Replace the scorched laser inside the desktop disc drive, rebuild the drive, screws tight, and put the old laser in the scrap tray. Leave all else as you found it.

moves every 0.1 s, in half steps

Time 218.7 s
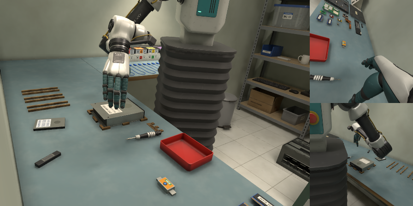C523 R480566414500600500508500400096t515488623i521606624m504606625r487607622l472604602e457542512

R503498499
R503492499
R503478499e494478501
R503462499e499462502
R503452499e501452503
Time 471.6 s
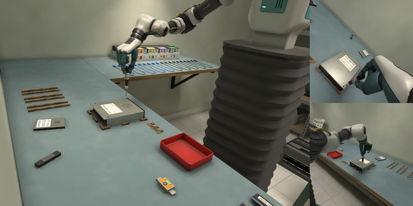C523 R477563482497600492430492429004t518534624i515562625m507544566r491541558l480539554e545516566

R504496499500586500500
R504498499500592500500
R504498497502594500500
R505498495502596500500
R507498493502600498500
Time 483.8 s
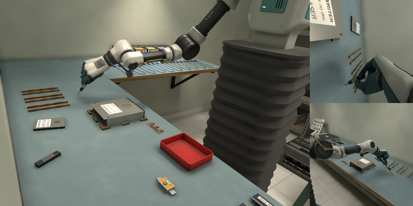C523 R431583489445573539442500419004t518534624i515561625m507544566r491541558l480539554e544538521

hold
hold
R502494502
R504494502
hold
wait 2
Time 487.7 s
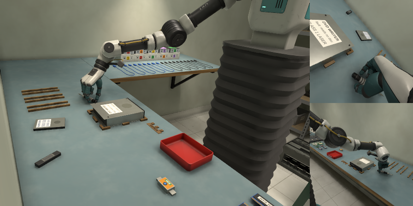C523 R439601485500600500442500419017t516525624i515569626m507543573r490541566l478539559e526524515

R506494499
hold
hold
hold
R504466501
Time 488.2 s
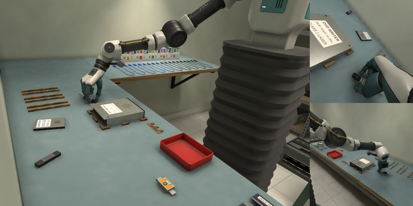C523 R439601485500600500442500419017t516525624i515569626m507543573r490541566l478539560e526524516

R504438501
R506424503
R506430501
R504454499
R502480498
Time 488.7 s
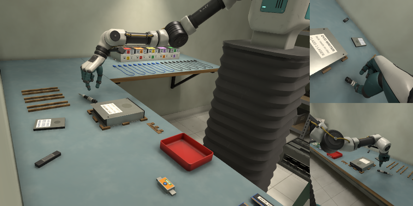C523 R440586485500600500442500419017t516525624i515569626m507543573r490541566l478539560e529526525

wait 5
R502496500
hold
hold
hold
Rt499499500i500502500
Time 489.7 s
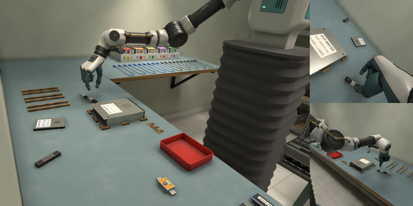C523 R439586485500600500442500419017t516525624i515569626m507543573r490541566l478539560e529526525

Rt499491502i500511502
Rt499478502i499524501
Rt500469499i500529498
Rt501473497i501524496
hold
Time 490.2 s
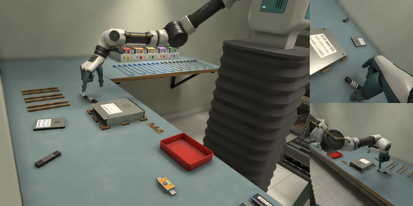C523 R439586485500600500442500419062t515495625i515600625m507543574r490541566l478539560e529526525

Rt500493498
hold
Ri500501500
hold
hold
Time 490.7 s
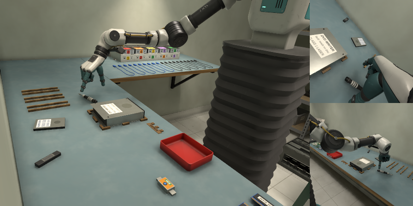C523 R439586485500600500442500419072t515488623i515606623m507543574r490541566l478539560e529526525

hold
R516502450496504501500t500515501i500488502
R533508401494510503500t500517500
R539522382495512505500t500514497i500487500
R532528403495510505500t500510491i500489491
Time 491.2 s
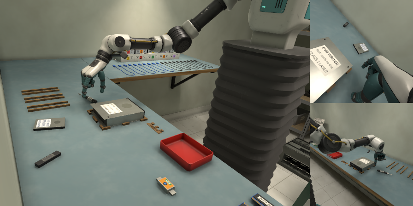C523 R444589470498600497437497422049t515504623i515593626m507543574r490541566l478539560e534531517

R520520440498506504500t501511484i500488486
Rt501510486i501489484
Rt501511491i501490490
R502496502498500500500t500510497i501490496
R504496501t501512499i501489499
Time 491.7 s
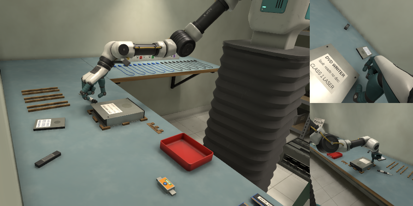C523 R446592462497600496435495424023t517521607i516573608m507543574r490541566l478539560e536533512

R504496499i502488500
Ri501490500
Rt500503500i500495500
Rt500505500i500497500
Rt499497500
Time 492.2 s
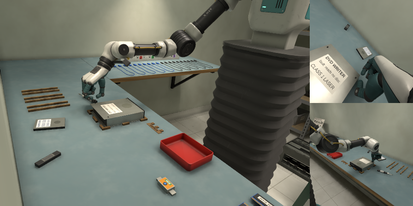C523 R446592462497600496435495424006t517531606i518561608m507543574r490541566l478539560e536533512

Rt500499499i501495498m500500498r500500497l500501498
Rt500502500i500499500m499500501r500499500l501500500
hold
Rl500500501
Rt500501499i500498499m500500499r500500499
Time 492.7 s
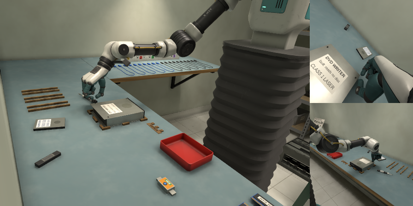C523 R446592462497600496435495424003t517534606i518559608m506543574r491540566l479539560e536533512

Rt500501500i500501500m501500500r499500500
Ri500501500
Rm500500501
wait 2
R507508493
R510518487
R507518489
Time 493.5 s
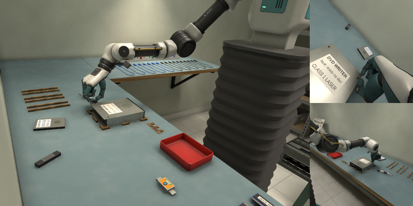C523 R447594461497600496435495424002t517534607i518559608m506543574r490540566l478539560e536534510

R502510496
hold
hold
R504496501
hold
hold
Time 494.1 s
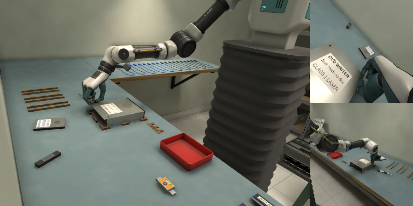C523 R447596460497600496435495424002t517534607i518559608m506543574r490540566l478539560e536534509

hold
hold
hold
R504496499
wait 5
R502496500
hold
hold
hold
R502498500
hold
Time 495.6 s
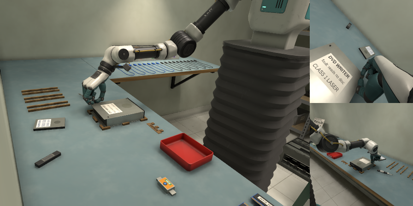C523 R447596460497600496435495424002t517534607i518559608m506543574r490540566l478539560e536534509

hold
hold
hold
R504498501
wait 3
Rt500504500i500495500
hold
Rt500504500i500495500
